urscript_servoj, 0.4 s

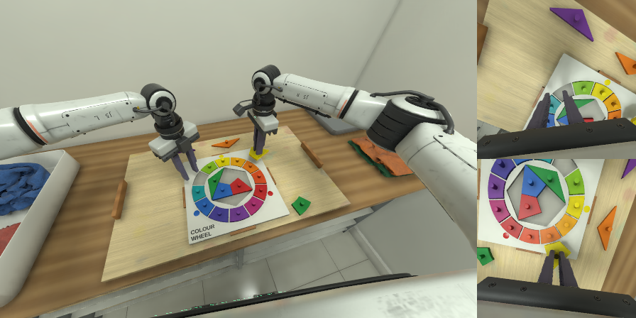R joints 84 22 -84 67 -97 91 -58, 570 -146 87, 0 0 -100, 98 21 0, 12. L joints 90 27 -97 84 -85 82 -79, 501 108 80, -6 -6 -100, 71 -71 0, 32. Torso joints 352. Base. Camera 148 -11 519, 66 -9 -74, -14 -99 0
servoj([1.4583, 0.3917, -1.4737, 1.1737, -1.6907, 1.5834, -1.0049]) # right
rq_move(231) # right
servoj([1.5657, 0.4628, -1.6843, 1.4580, -1.4822, 1.4380, -1.3714]) # left
rq_move(191) # left
set_torso([0.352])
set_base([0.000, 0.000, 0.0000])

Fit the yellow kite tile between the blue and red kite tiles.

servoj([1.4603, 0.3431, -1.4926, 1.2657, -1.6790, 1.5752, -1.4658]) # right
rq_move(255) # right
servoj([1.5490, 0.4602, -1.6628, 1.2668, -1.4706, 1.3909, -0.8602]) # left
set_base([0.000, 0.000, 0.0002])
